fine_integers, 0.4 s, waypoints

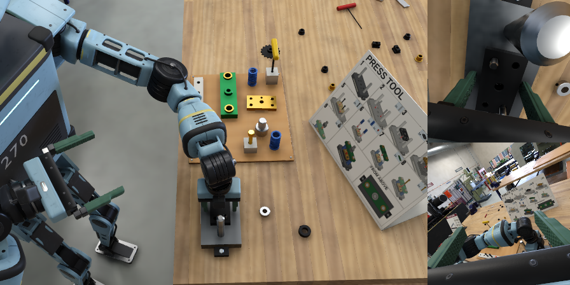R 410 -86 454, 55 83 -9, 77 -55 -33, 110. L 561 103 34, 1 0 -100, 93 38 1, 70. Base. Camera 771 -382 1102, -24 52 -82, 93 38 -3
40982,-8633,45413,-17654,-5905,-13417,11000,56149,10323,3368,17470,25952,84,6987,0,0,0

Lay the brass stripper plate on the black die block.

40985,-8635,45443,-17651,-5906,-13422,11000,55941,10767,5173,18219,25432,87,6987,-3,17,-1
